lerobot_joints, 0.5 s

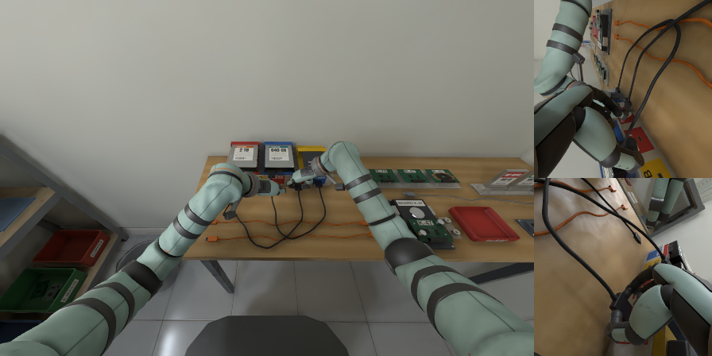R joints 47 23 -15 81 95 -102 -32, 558 -111 844, 17 2 -98, 0 100 3, 11, tips 14 22 91, 15 54 91, 5 38 53. L joints 40 16 -29 111 60 -89 -24, 504 -6 903, 62 0 -79, 1 100 0, 22, tips 13 -15 91, 14 -63 91, 5 -36 63. Torso joints 227. Base. Head 0 40. Camera 154 -1 1349, 67 0 -74, 0 -100 0
{"right_j1.pos": 46.8, "right_j2.pos": 22.5, "right_j3.pos": -14.5, "right_j4.pos": 80.6, "right_j5.pos": 94.5, "right_j6.pos": -102.5, "right_j7.pos": -32.2, "right_grip.pos": 14, "right_thumb_x.pos": 14.2, "right_thumb_y.pos": 22.0, "right_thumb_z.pos": 91.1, "right_index_x.pos": 14.6, "right_index_y.pos": 54.3, "right_index_z.pos": 91.5, "right_middle_x.pos": 5.5, "right_middle_y.pos": 37.5, "right_middle_z.pos": 52.7, "left_j1.pos": 40.1, "left_j2.pos": 15.7, "left_j3.pos": -28.8, "left_j4.pos": 111.4, "left_j5.pos": 59.5, "left_j6.pos": -89.1, "left_j7.pos": -23.5, "left_grip.pos": 27, "left_thumb_x.pos": 13.2, "left_thumb_y.pos": -15.4, "left_thumb_z.pos": 90.7, "left_index_x.pos": 13.8, "left_index_y.pos": -63.2, "left_index_z.pos": 91.4, "left_middle_x.pos": 5.4, "left_middle_y.pos": -36.3, "left_middle_z.pos": 62.7, "t1.pos": 226.7, "forward.pos": 0.0, "left.pos": 0.0, "turn_left.pos": 0.0, "pan.pos": 0.0, "tilt.pos": 39.6}

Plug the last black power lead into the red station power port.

{"right_j1.pos": 46.7, "right_j2.pos": 22.4, "right_j3.pos": -14.4, "right_j4.pos": 80.6, "right_j5.pos": 94.1, "right_j6.pos": -102.1, "right_j7.pos": -32.7, "right_grip.pos": 0, "right_thumb_x.pos": 14.1, "right_thumb_y.pos": 25.4, "right_thumb_z.pos": 89.9, "right_index_x.pos": 15.6, "right_index_y.pos": 48.5, "right_index_z.pos": 89.3, "right_middle_x.pos": 5.5, "right_middle_y.pos": 37.0, "right_middle_z.pos": 53.4, "left_j1.pos": 40.2, "left_j2.pos": 12.2, "left_j3.pos": -32.5, "left_j4.pos": 109.0, "left_j5.pos": 51.4, "left_j6.pos": -84.5, "left_j7.pos": -24.9, "left_grip.pos": 16, "left_thumb_x.pos": 14.2, "left_thumb_y.pos": -20.4, "left_thumb_z.pos": 90.7, "left_index_x.pos": 14.8, "left_index_y.pos": -57.1, "left_index_z.pos": 91.4, "left_middle_x.pos": 5.4, "left_middle_y.pos": -36.3, "left_middle_z.pos": 62.8, "t1.pos": 226.7, "forward.pos": 0.0, "left.pos": 0.2, "turn_left.pos": 0.0, "pan.pos": 0.0, "tilt.pos": 39.6}
